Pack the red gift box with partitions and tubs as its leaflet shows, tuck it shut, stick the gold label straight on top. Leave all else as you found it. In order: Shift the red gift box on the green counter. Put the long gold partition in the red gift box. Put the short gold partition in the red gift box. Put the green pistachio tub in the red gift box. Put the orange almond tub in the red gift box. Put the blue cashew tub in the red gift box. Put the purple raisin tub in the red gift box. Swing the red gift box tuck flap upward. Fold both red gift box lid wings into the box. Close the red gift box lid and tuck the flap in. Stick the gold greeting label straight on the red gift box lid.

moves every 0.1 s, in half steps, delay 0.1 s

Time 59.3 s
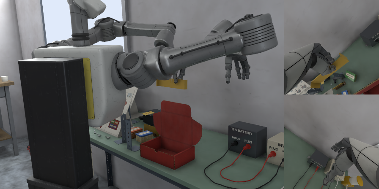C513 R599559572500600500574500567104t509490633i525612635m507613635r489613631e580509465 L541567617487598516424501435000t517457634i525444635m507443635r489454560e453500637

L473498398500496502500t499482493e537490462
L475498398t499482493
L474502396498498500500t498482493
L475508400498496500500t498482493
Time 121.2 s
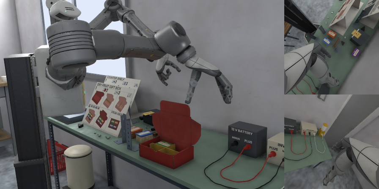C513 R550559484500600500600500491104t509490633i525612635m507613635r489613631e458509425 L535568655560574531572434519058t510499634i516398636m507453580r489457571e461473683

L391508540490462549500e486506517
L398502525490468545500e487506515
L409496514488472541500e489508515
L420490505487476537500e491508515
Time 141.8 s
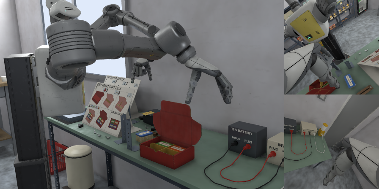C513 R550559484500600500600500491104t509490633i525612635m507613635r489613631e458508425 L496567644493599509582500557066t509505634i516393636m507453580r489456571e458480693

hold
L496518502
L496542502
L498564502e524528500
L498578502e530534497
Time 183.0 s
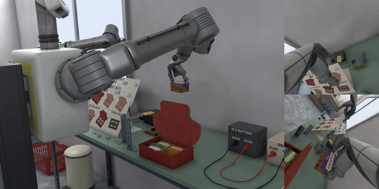C513 R543567609524596516443500582053t511504634i517597636m507548568r489547560e546502497 L478556667500600500443499418057t510499634i516399636m507453580r489457571e375525646

R472496436502494500500
R465496423500492500500
R460498411500492500500
R455500404498492502500
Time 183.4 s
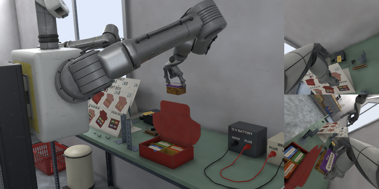C513 R536567595524595518439500579053t511504634i517597636m507548568r489547560e549497487 L478556666500600500443500418057t510499634i516399636m507453580r489457571e375525646

R455506400498490502500
R457520404498490500500
R465548421498492502500
R473576444
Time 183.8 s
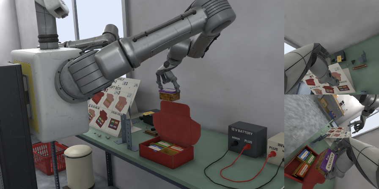C513 R527570575523595520434500575053t511504634i517597636m507548568r489547560e551492470 L478556666500600500443500418057t510499634i516399636m507453580r489457571e375525646

R485596469498498502500
R493604487
R495606494498500502500
R495604494
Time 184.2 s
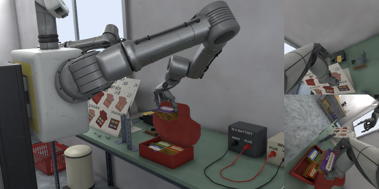C513 R524592570521596519433500574053t511504634i517597636m507548568r489547560e554500470 L478556667500600500443500418057t510499634i516399636m507453580r489457571e375526646

R495596494
R495586494
R495572494500502500500
R498556496
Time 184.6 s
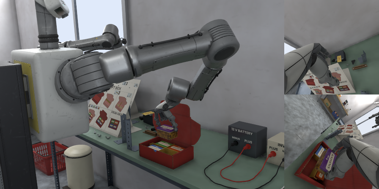C513 R523613569520596519434500575053t511504634i517597636m507548568r489547560e556513477 L478556666500600500443500418057t510499634i516399636m507453580r489457571e375525646

R498536496
R498520496
hold
R500500496
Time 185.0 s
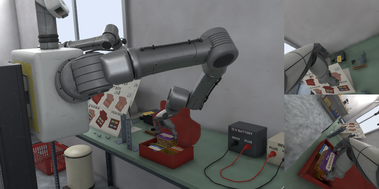C513 R523620569521596518434500575053t511504634i517597636m507548568r489547560e557519480 L478556666500600500443500418057t510499634i516399636m507453580r489457571e375525646

hold
hold
R500514498498502500500
R500534500
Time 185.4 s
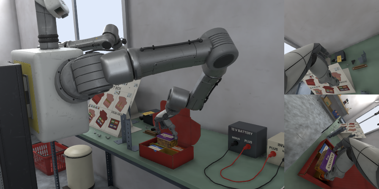C513 R523621569521596518434500575053t511504634i517597636m507548568r489547560e557519480 L478556666500600500443500418057t510499634i516399636m507453580r489457571e375525646

R500548500498502500500
R500552498
R500548496
R498542496
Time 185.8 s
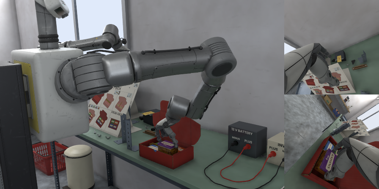C513 R523632569520597516435501576053t511504634i517597636m507548568r489547560e557526483 L478556667500600500443500418057t510499634i516399636m507453580r489457571e375526646

R500528496
R498516496
hold
R500502496
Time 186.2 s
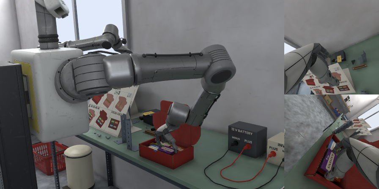C513 R523637569521596516435501576053t511504634i517597636m507548568r489547560e556532484 L478556666500600500443500418057t510499634i516399636m507453580r489457571e375525646

hold
hold
hold
Rt502509501i500490501
Rt501503500i500497500
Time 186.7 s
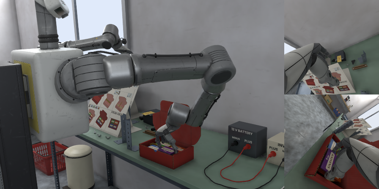C513 R523638569521596517435501576053t511504634i517597636m507548568r489547560e556532484 L478556666500600500443500418057t510499634i516399636m507453580r489457571e375526646

Rt500499500i500500499
Ri500501500
Rt500499500
Rt500498500i500500501
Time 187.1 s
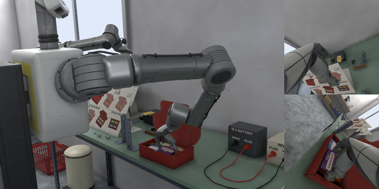C513 R523638569521596517435501576054t511504634i517600635m507548568r489547560e557532483 L478556666500600500443500418057t510499634i516399636m507453580r489457571e375525646

Rt499497500i500501500
Rt499496500i500501500
Rt499496500
Rt499495499
hold
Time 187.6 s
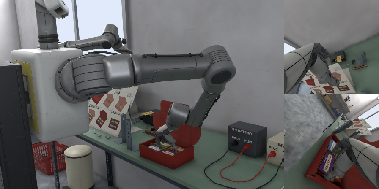C513 R523638569521596517435501576056t511503635i517601636m507548568r489547560e557532483 L478556667500600500443500418057t510499634i516399636m507453580r489457571e375525646

hold
Rt499496499
hold
R500492498
R500480498
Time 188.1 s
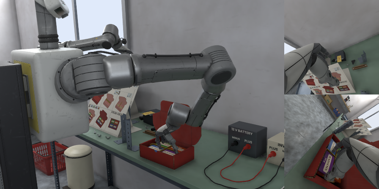C513 R523638569521596517435501576058t510501634i517601636m507548568r489547560e557532483 L478556666500600500443500418057t510499634i516399636m507453580r489457571e375525646

R498464496
R498450496t500500501m500500501
R498434498t500502501i500501500m500499506r500498505
R498420498e499448486
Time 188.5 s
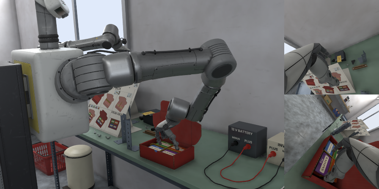C513 R524631569521596517435501576061t510498634i517600636m507548568r489547560e557526483 L478556666500600500443500418057t510499634i516399636m507453580r489457571e375525646

R498410498t500502500m500500507r500499506e500446476
R500404498m500500506r500499506e499446470
R500404498502498500500m500500505r500499505
R500402498r500499504
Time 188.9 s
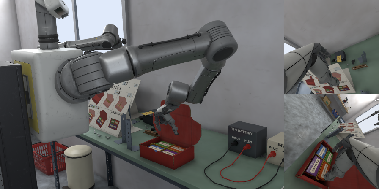C513 R523612569521596517435501576058t510501634i517601636m507547577r489545567e556512479 L478556666500600500443500418057t510499634i516399636m507453580r489457571e375526646

R500404498500498498500r500499502
R500404498500498498500m500500501
R500406498502498500500
R500406498502496500500
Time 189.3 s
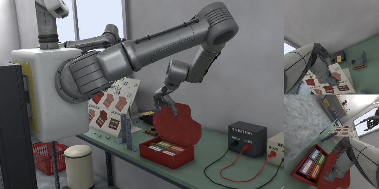C513 R524591569522596518434501575058t510501634i517601636m507547580r489543571e554499472 L478556666500600500443500418057t510499634i516399636m507453580r489457571e375526646

R500416498
R500428498
R500444498
R500460498
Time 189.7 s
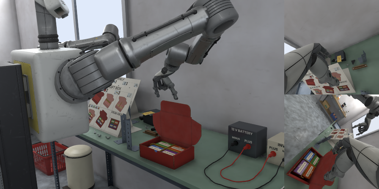C513 R524573570522596519433500574058t510501634i517601636m506547580r489543571e551492466 L478556666500600500443500418057t510499634i516399636m507453580r489457571e375526646

R500474498502498500500
hold
hold
hold
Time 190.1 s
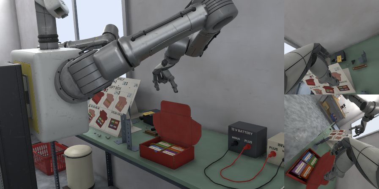C513 R524567570522595520432500573058t510501634i517601636m506547580r489543571e551490464 L478556666500600500443500418057t510499634i516399636m507453580r489457571e375526646

hold
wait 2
Lt500501500i501498500m499500505
Lt499505500i504494500m498495524
Lt499508500i507491500m498471547
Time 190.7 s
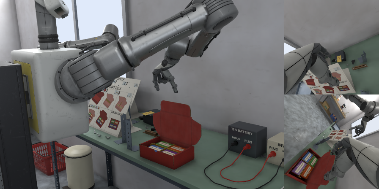C513 R524567570522596520432500573058t510501634i517601636m506547580r489543571e551490464 L478556666500600500443500418058t510500634i517398636m506453584r489457571e375526646

Lt499509499i507492499m501444546
Li504495499m501448527
Li502498500m501464507
Lm501484500
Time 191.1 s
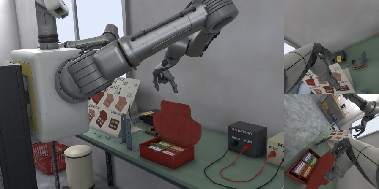C513 R524567570522596520432500573058t510501634i517601636m506547580r489543571e551490464 L478556666500600500443500418100t509510633i525387635m506398635r489457571e375526646

hold
hold
Rt500498500i501502500m500500504
Rt499495500i504506500m499505524
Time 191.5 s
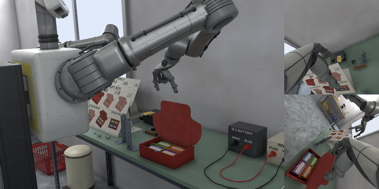C513 R524567570522596520432500573058t510501634i517602636m506547580r489543571e551490464 L478556666500600500443500418104t509510633i525390636m507387635r489457571e375526646

Rt499492500i507508500m499529547
Rt499492499i507508499m500556546
Rm501556527
Rm501533506
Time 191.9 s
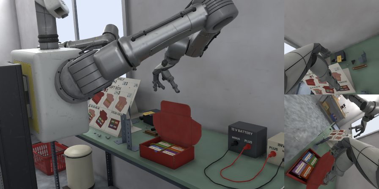C513 R524567570522596520432500573092t509491633i524611635m506588633r489543571e551490464 L478556666500600500443500418104t509510633i525390636m507387635r489457571e375526646

Rt500499500i501501500m501515500
hold
hold
L506504483498502496500t501496501i501499500m500502500
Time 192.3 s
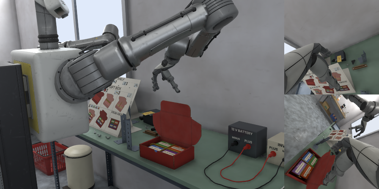C513 R524567570522596520432500573104t509490633i526613635m507612635r489543571e551490464 L478556666500600500443500418104t509510633i525390636m507387635r489457571e375526646

L513510471493504491500t501493501i501503500m500506500
L520518460489506485500t502490500i500507500m500509500
L526524451484508483500t502490500i500509500m500510500
L531528441482508480500t502490500i500509500m500510501
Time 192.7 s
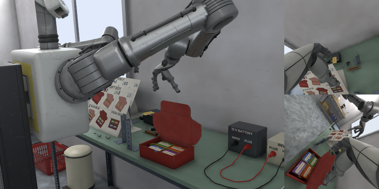C513 R524567570522596520432500573104t509490633i526613635m507613635r489543571e551490464 L482559660507599493440499420089t510501634i526396636m507395635r489457571e374527646

L534530437482508478500t502490500i500510499m500511500
L536532434482510478500t502490500i500510500m500511500
L536532434482510478500t502489500i500510500m500511500
L534534437480510476500t502490500i500510500m500510500
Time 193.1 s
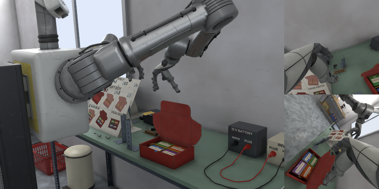C513 R524567570522596520432500573104t509490633i526613635m507613635r489543571e551490464 L490566646522595479434498425063t512488634i526408635m507409635r489457571e373534646

L534532437480510478500t502491500i500511500m500511500
L529526445484508479500t501491500i500511500m500511500
L524522456488506483500t501491500i500511500m500511500
L517516466491506489500t501491500i500505500m500505500
